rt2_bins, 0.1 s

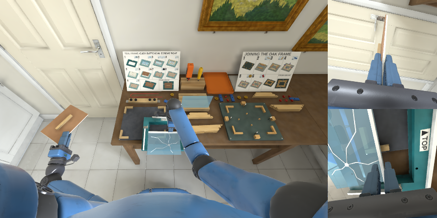R 509 -42 59, -9 4 -100, 100 1 -9, 14. L 414 501 182, 100 9 0, 0 0 -100, 10. Base. Head 0 55. Camera 103 0 858, 57 0 -82, 0 -100 0

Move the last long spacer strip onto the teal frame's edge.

0 127 128 125 128 128 128 218 128 128 128 128 128 128 255 128 128 128 128 128
